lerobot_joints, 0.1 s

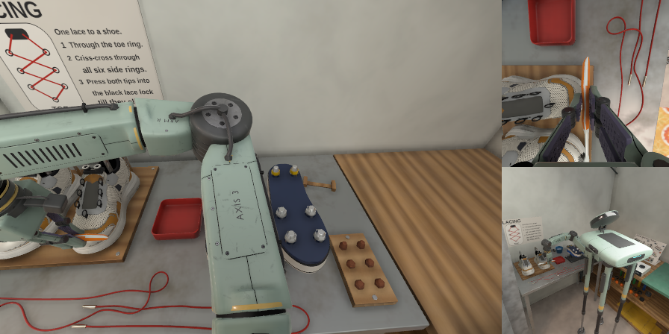R joints -10 110 -81 108 103 -103 19, 459 397 116, 22 -9 -97, -96 -17 -21, 11. Torso joints 599. Base. Head 6 40. Camera 241 8 519, 76 8 -64, 10 -99 0
{"j1.pos": -9.6, "j2.pos": 110.3, "j3.pos": -80.9, "j4.pos": 107.6, "j5.pos": 103.2, "j6.pos": -102.9, "j7.pos": 18.7, "grip.pos": 9, "t1.pos": 599.4, "forward.pos": 0.0, "left.pos": 0.0, "turn_left.pos": 0.0, "pan.pos": 5.8, "tilt.pos": 40.0}

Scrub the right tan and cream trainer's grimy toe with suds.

{"j1.pos": -3.9, "j2.pos": 107.4, "j3.pos": -80.0, "j4.pos": 105.1, "j5.pos": 109.0, "j6.pos": -105.8, "j7.pos": 11.5, "grip.pos": 0, "t1.pos": 600.0, "forward.pos": 0.0, "left.pos": -0.1, "turn_left.pos": 0.0, "pan.pos": 5.7, "tilt.pos": 39.9}
